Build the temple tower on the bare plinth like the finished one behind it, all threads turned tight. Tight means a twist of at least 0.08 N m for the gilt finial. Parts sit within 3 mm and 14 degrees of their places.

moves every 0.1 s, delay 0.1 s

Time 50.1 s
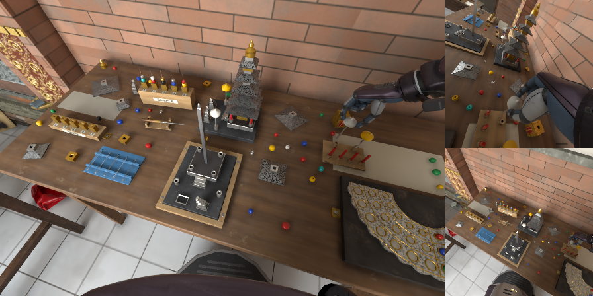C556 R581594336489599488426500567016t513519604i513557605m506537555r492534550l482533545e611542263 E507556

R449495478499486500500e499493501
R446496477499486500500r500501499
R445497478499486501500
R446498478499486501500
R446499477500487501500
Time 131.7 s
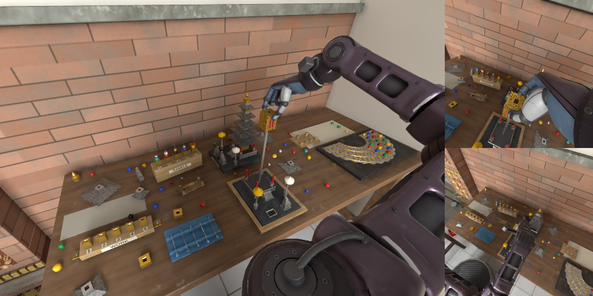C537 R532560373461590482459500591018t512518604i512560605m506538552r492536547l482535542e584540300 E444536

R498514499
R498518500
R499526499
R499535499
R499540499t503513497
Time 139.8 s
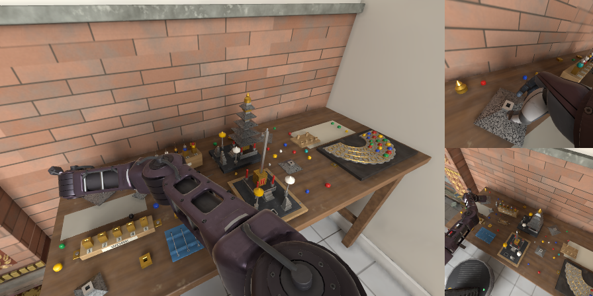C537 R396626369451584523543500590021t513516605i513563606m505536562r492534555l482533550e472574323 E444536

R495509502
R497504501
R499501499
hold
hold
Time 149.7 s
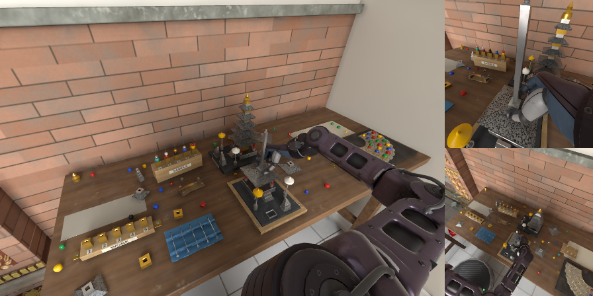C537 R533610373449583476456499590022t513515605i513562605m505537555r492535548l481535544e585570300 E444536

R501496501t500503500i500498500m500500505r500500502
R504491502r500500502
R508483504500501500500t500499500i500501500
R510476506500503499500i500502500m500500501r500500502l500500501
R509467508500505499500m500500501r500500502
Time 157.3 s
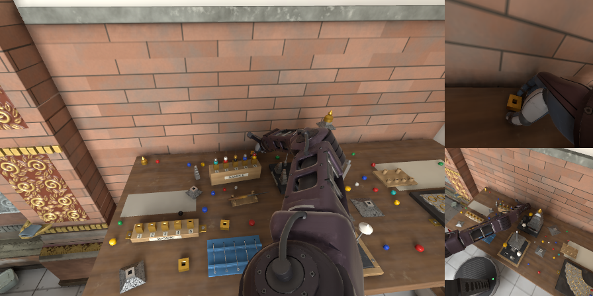C537 R536634423462591518542500591026t512513604i512565605m505537562r492533555l482533550e550564334 E444536

Rt500505500i500495500
hold
Rt500505500
Rt500504500i500496500
Rt500504500i500496500
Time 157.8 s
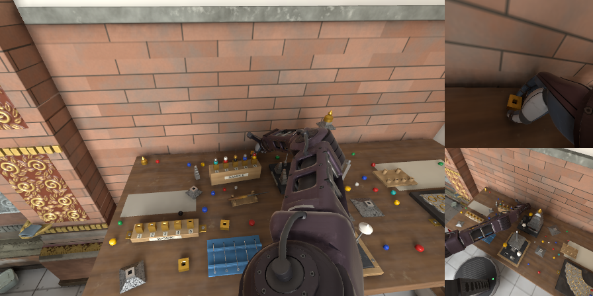C537 R536634423462591518542500591018t512518604i513560605m505537562r492533555l482533550e550564334 E444536

Rt500504500i500496500
Rt500504500i500496500
Rt500499500i500498500
Rt500504499i500496499
Rt501509498i501492498m500500498r500500498l500500498
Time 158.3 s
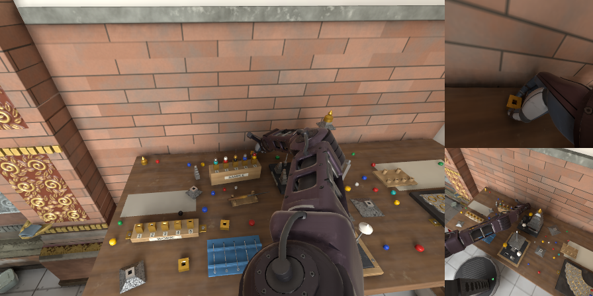C537 R536634423462591518542500591015t513520605i513558605m505537562r492533555l482533550e550564334 E444536

R499498498t501513497i502489497m500500497l501500498
R499492498r500500497
R498484498t501512497i502488497m500500497l501501498
R496474495500498501500r500500498
R492466491499495502500m500500497r500500498l500500498
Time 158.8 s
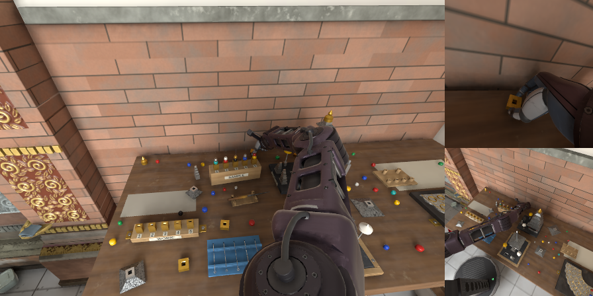C537 R535629423461591517542500591012t513522604i514556605m505537558r492533552l483533547e553561332 E444536

R487459483499492503500i501489497r500500498l500500498
R481456476499490503500
R478456470500490503500m500500498r500500498l500500498e531486480
R476458468499490504500e527492480
R475461465499490504500e523493481
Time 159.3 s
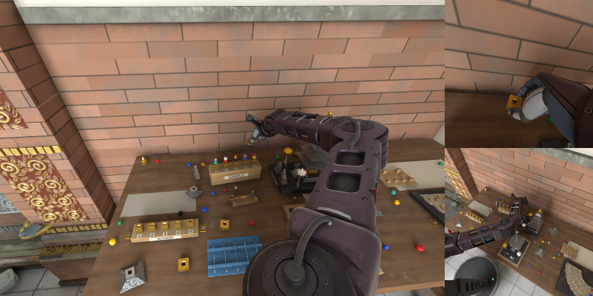C537 R527608412455589511528503596012t513522604i513556605m505537555r492533549l482533544e567554324 E444536

R474463463499490503500m500501498r499501499l500501499
R474465462500490502500
R474465462500490501500
R474464462500490501500
R474463463499491501500r500501499l500501499
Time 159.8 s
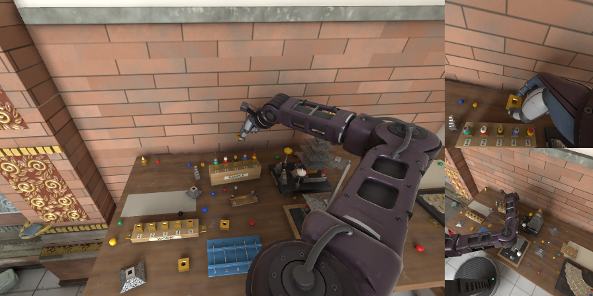C537 R516592395452588504513503599012t513522604i513556605m505538553r491534548l482534543e574551317 E444536

R475463464500491501500
R475462465500491501500
R475461465500491501500e502502498
R474460465500491501500
R474461466501491501500
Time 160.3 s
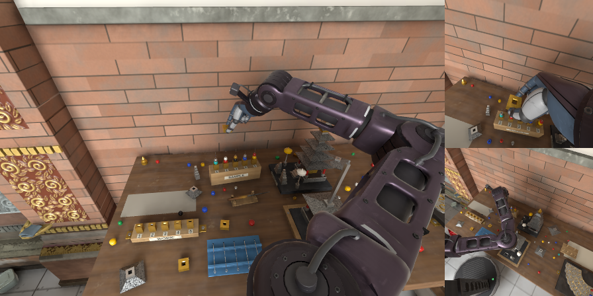C537 R504573378451587498499502600012t513522604i513556605m505538553r491535547l482535543e577549313 E444536

R474461466501491501500
R476463468501492501500e492494508
R478466471501492501500e492486506
R482474478500493500500e494485504
R487483486500494500500e495489503
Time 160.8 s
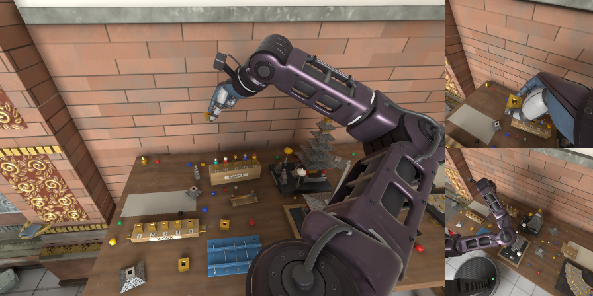C537 R492553362451587492484499599012t513522604i513556605m505538553r491535547l482535543e574545316 E444536

R493491493e497495502
Re500498500
hold
hold
hold
hold
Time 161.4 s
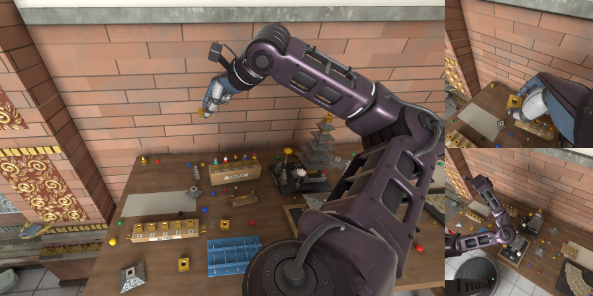C537 R491552360451586491481499598012t513522604i513556605m505538553r491535547l482535543e573544317 E444536

R499500500
R499500501
hold
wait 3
B497497499
B493492498
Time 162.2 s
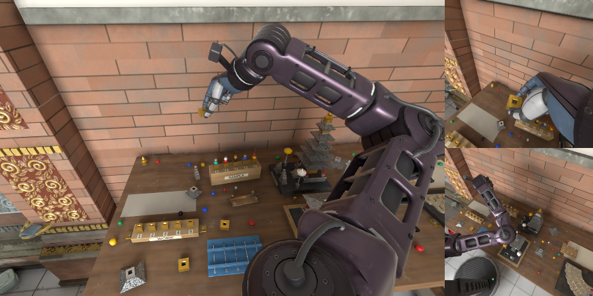C537 R491552360451586491481499598012t513522604i513556605m505538553r491535547l482535543e573544317 E444536

B488485496
B482478494
B477472493
B472467492
B469462490
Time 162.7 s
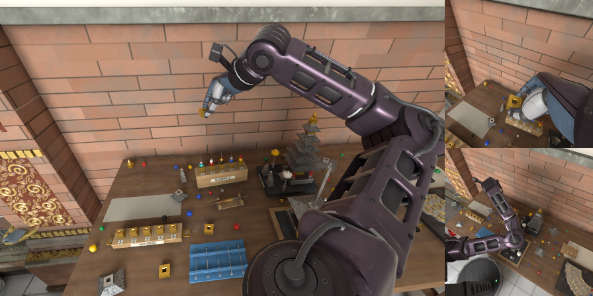C537 R491552361451586491481500598012t513522604i513556605m505538553r491535547l482535543e571544316 E444536

Rt502512497i501489497r500501499 B464458488
B461454488
B458450487
B456447486
B454446486
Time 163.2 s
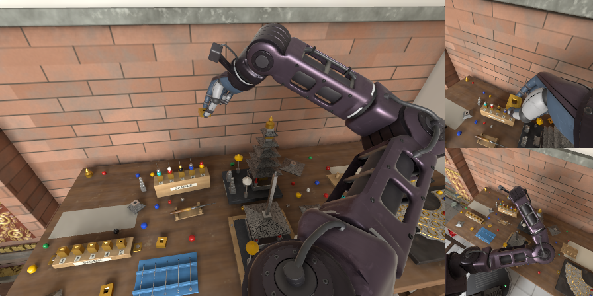C537 R491552361451586491481499598012t514522604i513556605m505538553r492536547l482535542e570544316 E444536

B453444486
B452442485
R500500499 B451442484
B452444485
B453444485
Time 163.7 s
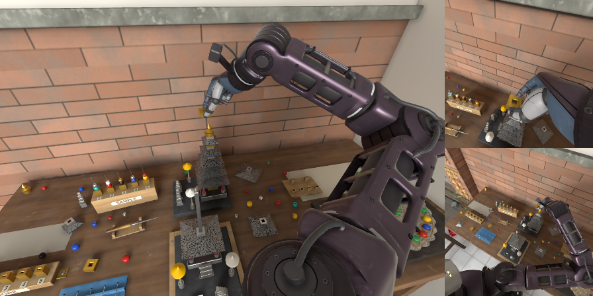C537 R491552360451586491481500598012t514522604i513556605m505538553r492536547l482535542e573544317 E444536

B456447486
B458450487
B460452488
B463456489
B468462490
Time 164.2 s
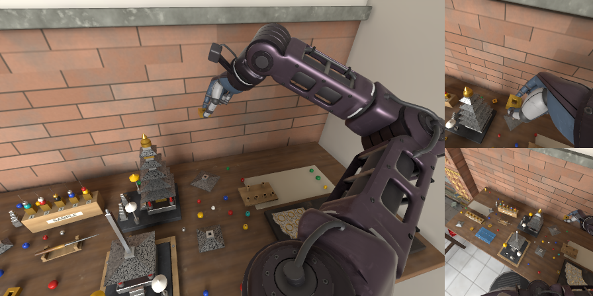C537 R491552360450586491481499598012t514522604i513556605m505538553r492536547l482535542e570544316 E444536

B471466491
B477472492
Rt500512497 B481477494
B487484496
B491489497
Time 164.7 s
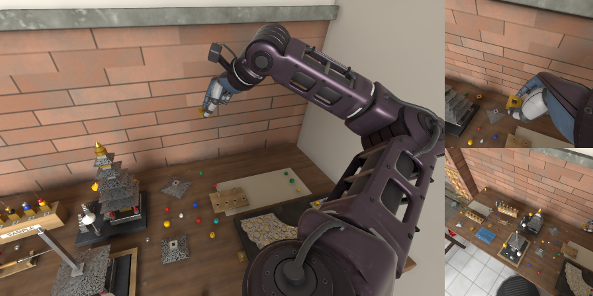C537 R490552360450586491481499598012t513522604i513556605m505538553r492536547l482535542e572544317 E444536

hold
hold
hold
hold
hold
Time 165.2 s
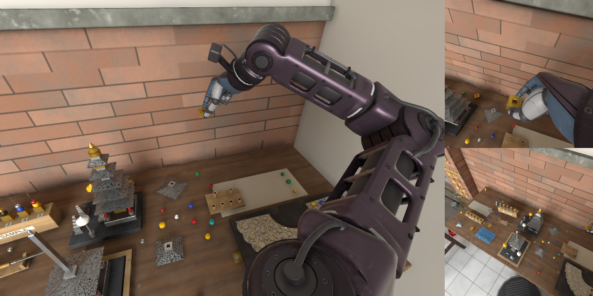C537 R491552360451587491481499598012t513522604i513556605m505538553r492536547l482535542e573544317 E444536

hold
hold
hold
E503500
E520505
E549514
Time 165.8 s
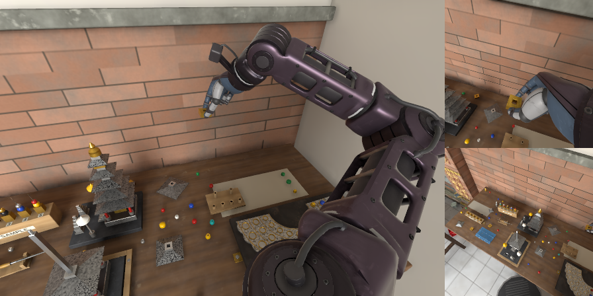C537 R491552360450586491482499598012t513522604i513556605m505538553r492536547l482535542e574544316 E444536

E584525
E614533
E633539
E637540
E625536
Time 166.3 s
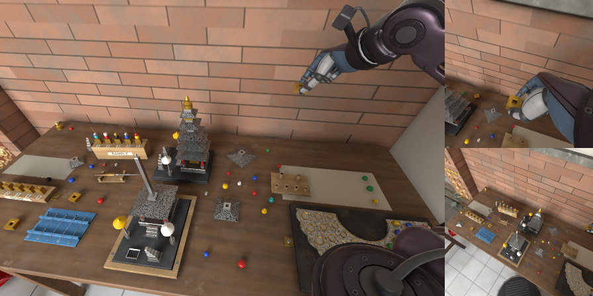C545 R554549351452586515530499595012t513522604i513556605m505538553r492536547l482535542e606541273 E472544

E598528
E560517
hold
hold
Rt499511497
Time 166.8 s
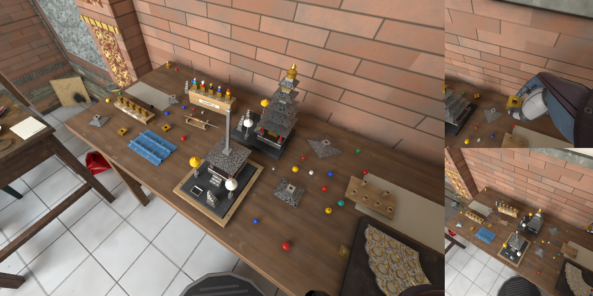C551 R598547320462586533566499575012t513522604i513556605m505538553r492536547l482535542e615539228 E496551

hold
hold
hold
R497500501500497500500
R494501502501494500500e499497496
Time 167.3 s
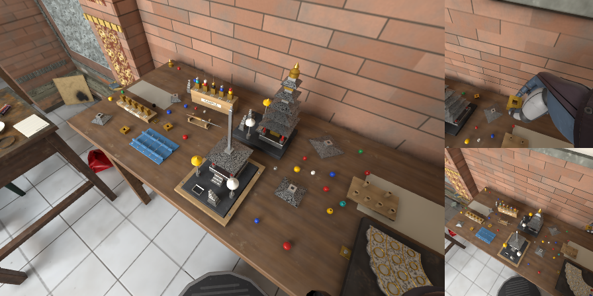C552 R599547320462586533565499576012t512522604i513556605m505538553r492536547l482535542e615539228 E496551

R487502503502490501500e499496496
R479504505502486501500e500499501
R471505507502482502500t502511497
R465507509502481501500
R460506511502481501500
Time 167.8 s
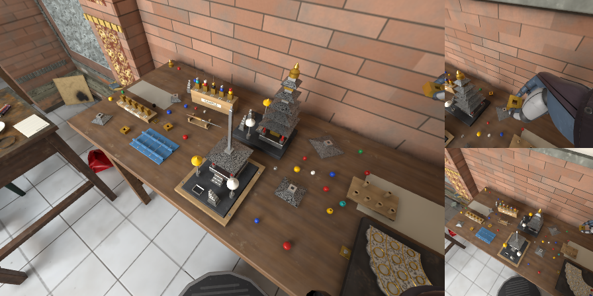C552 R590549322454585527547498588012t512522604i513556605m505538553r492536547l482535542e615539229 E496551

R457506511501481501500
R455505511501480501500
R454505510500480500500
R452504510500480499500
R451504510500481499500
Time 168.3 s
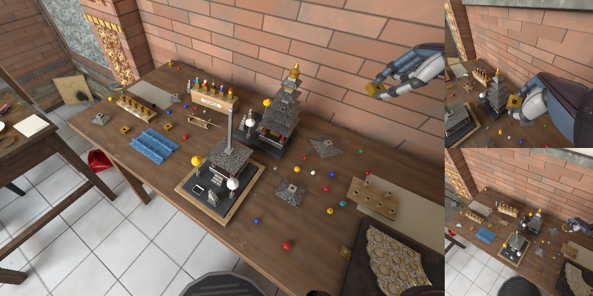C552 R568551326447584511516497599012t513522604i513556605m505538553r492536547l482535542e616544242 E496551

R449504510500481499500
R448504510501480499500e489515550
R447504509501480499500e486513547
R446503508502481499500
R446503506502481499500
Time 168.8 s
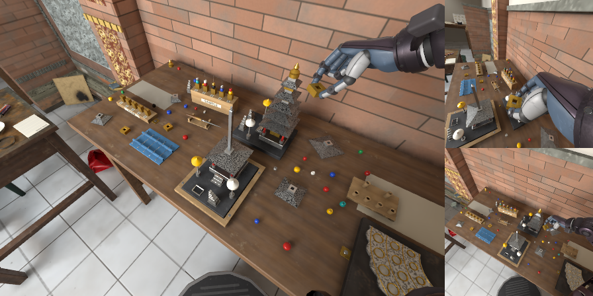C552 R540554331449586493479496598012t513522604i513556605m505538553r492536547l482535542e610553271 E496551

R446503506502481499500e477503542
R447503506502481498500e476495538
R448503505502481497500e473490537
R451504504501481496500e471491535
R456506504501482495500
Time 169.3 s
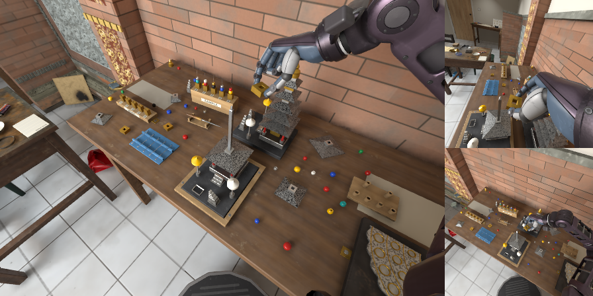C552 R517555333456588480451495587012t513522604i513556605m505538553r492536547l482535542e599552288 E496551

R467510503500484495500
R478514501500487494500
R489516500500492496500
R496515499
R499510499
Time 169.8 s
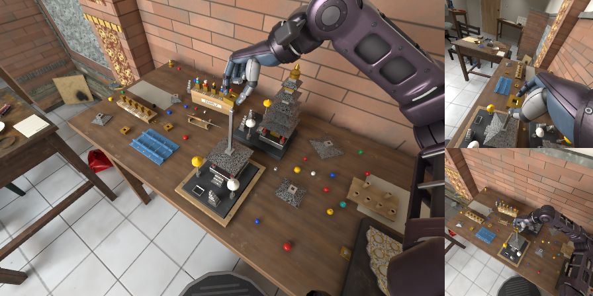C552 R506562334469591472432500574012t513522604i513556605m505538553r492536547l482535542e588552300 E496551

hold
hold
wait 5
R500499498
hold
hold
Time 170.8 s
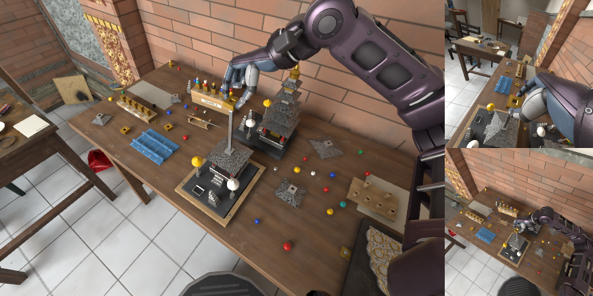C552 R506564334469591472433500574012t513522604i513556605m505538553r492536547l482535542e588554299 E496551

hold
R498501499500499500500
R498501500500497500500e500497500
R499502500500496501500e500496500
R499501500500496501500e503496498
hold
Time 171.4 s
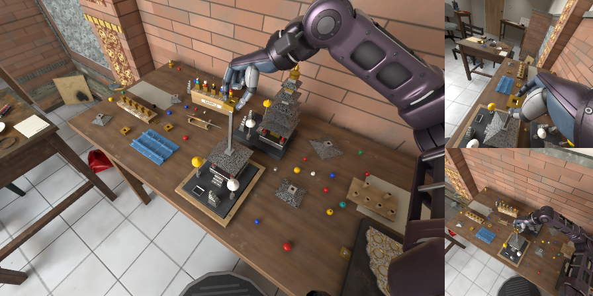C552 R506565334469590470430499571012t513522604i513556605m505538553r492536547l482535542e588553299 E496551

R499500500500499500500
R499505499
R499510499
R499515499
R499519499
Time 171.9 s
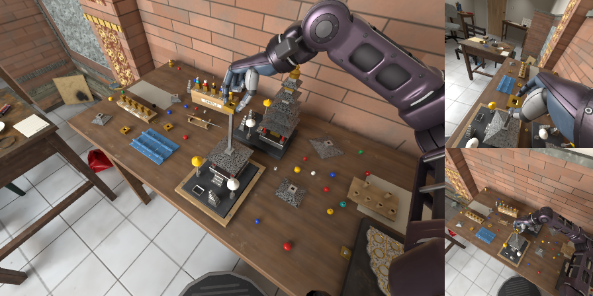C552 R506568334469590470429499570012t513522604i513556605m505538553r492536547l482535542e589554299 E496551

R499526499
R499534499
R499540499
R499543498
R499543498
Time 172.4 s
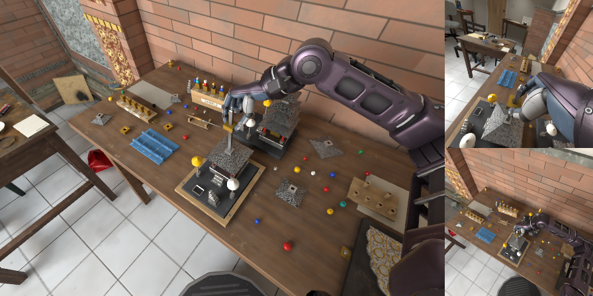C552 R506583334469590470429499570012t513522604i513556605m505538553r492536547l482535542e590560297 E496551

R499542498
R499535499
R499527499
R499518499
R499512499
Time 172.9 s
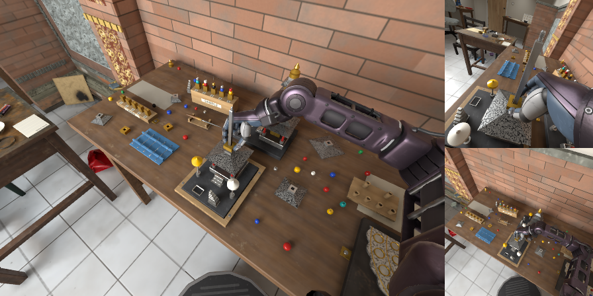C552 R506600334469590470429499570012t513522604i513556605m505538553r492536547l482535542e591569294 E496551

R499506499
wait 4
Rt500506499i501494499
Rt499500500i500499500
Rt500498500i500502500
Rt500496500i500504500
Rt500492500i500508500m500499502r500500501l500500501
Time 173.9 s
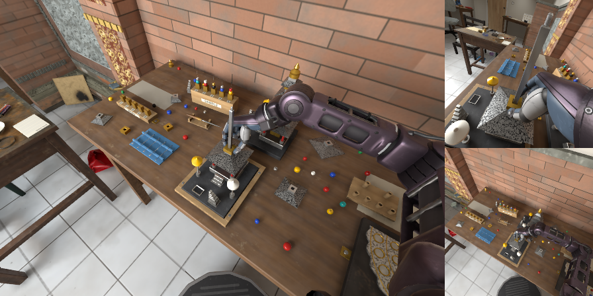C552 R506603334469590470429499570014t512521604i513558605m505538553r492536547l482535542e591571294 E496551

Rm500500505r500498505l500498504
Rm500500505r500499504l500499503
Rm500500505r500498504l501498505
Rm500499504r500500504
Rm500499504l501499503
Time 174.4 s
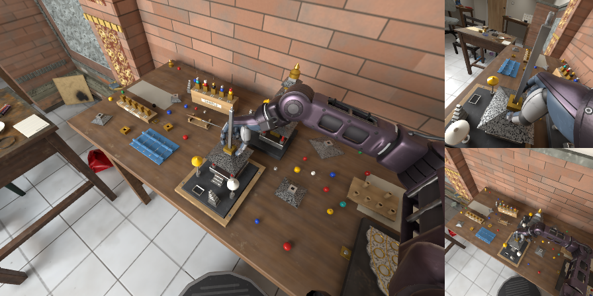C552 R506603334469590470429499570026t512513604i513566605m505537558r492534551l482534546e591571293 E496551

R501496500r500501503
R503490502r500500502l500500501
R506483505t500503500i500497500l500500501
R510478506500501500500t501508499i501493499m500500499r500500499l500501500
R520478504500503500500t500502500i500498500m500501500r500499500l500500501
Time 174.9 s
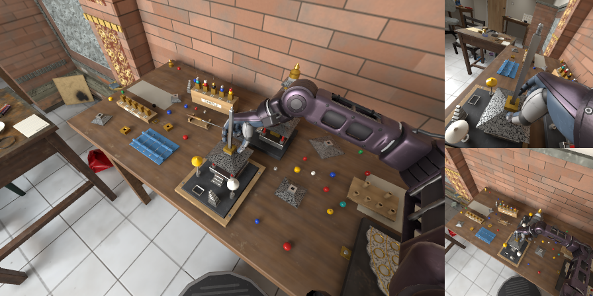C552 R507599335469590470429499570025t512513604i513565605m505536562r492534555l482533549e591569294 E496551

R532482500500506499500t500506499i500494499m500500499r500500499l500500499
R543488496500508499500t500498501i500502501m500500501r500500501l500500501
R551493494500508499500i500501500
R555498495500508500500
R556501499500509499500t500499500
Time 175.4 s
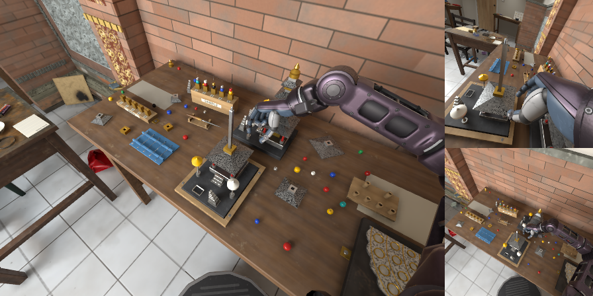C552 R524592336467591473436500577020t513517605i513562605m505536562r492534555l482533550e601564284 E496551

R556504503500509499500
R555507507500509499500
R553510511500508499500
R551513515499508499500
R550516519499508499500
